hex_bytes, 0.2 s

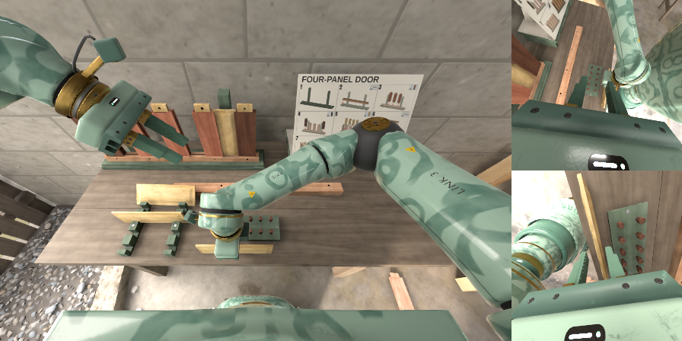R -60 497 140, 0 100 0, 1 0 100, 32. L -145 228 234, 70 71 0, -1 0 -100, 34. Base. Head 0 51. Camera 602, 0 78 62, 100 0 0

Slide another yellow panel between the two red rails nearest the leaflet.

804803855800800800B4E800800800800800800AFE800800800800800
